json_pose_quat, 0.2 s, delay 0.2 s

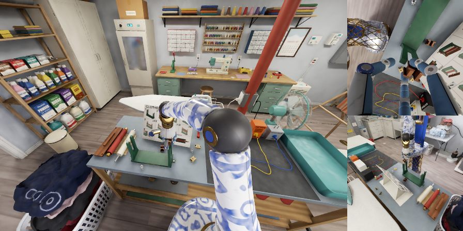R 448 253 1059, -1 -1 -100, 100 -3 -1, 34, tips 0 -33 147, 19 8 151, -19 9 152. Base. Camera 25 163 1625, 77 11 -63, 14 -99 0
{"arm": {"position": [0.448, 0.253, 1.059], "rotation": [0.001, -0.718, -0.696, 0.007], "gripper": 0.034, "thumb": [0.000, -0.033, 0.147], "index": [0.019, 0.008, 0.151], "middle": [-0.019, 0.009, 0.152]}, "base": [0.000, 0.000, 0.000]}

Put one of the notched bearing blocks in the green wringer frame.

{"arm": {"position": [0.446, 0.252, 1.052], "rotation": [-0.005, -0.719, -0.695, -0.003], "gripper": 0.020, "index": [0.011, 0.007, 0.149], "middle": [-0.011, 0.008, 0.150]}}
